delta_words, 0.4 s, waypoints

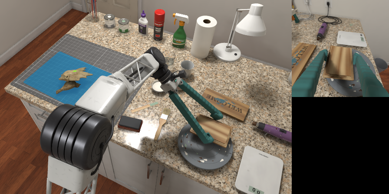R 314 951 585, 69 63 -37, -46 -1 -89, 114. Camera 1951, 1 78 62, 100 -2 0

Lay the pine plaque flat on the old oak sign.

R right 74 up 2 away 127 cw 2 tipright 1 close 18
